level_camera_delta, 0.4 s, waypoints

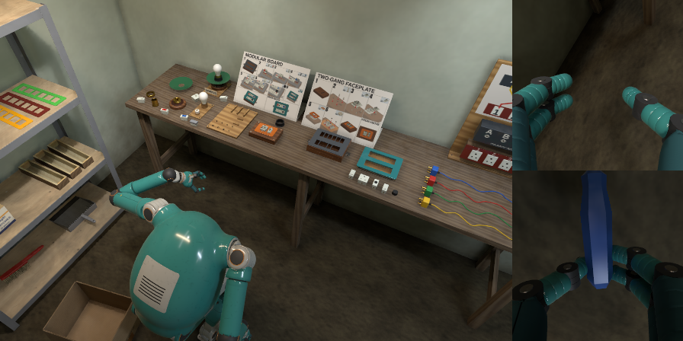R -78 2054 650, 0 100 1, 75 -1 66, 15, tips 0 -15 145, 12 18 147, -12 17 146. L -313 1579 1369, 63 69 35, 5 42 -91, 50, tips 0 34 145, 12 -33 146, -12 -33 147. Base. Camera 2171, 0 73 68, 100 0 0

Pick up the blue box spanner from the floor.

R578464475502506500485t500520491i500481492m500484494 L500500500500500500499t500499500i500500500m500500500
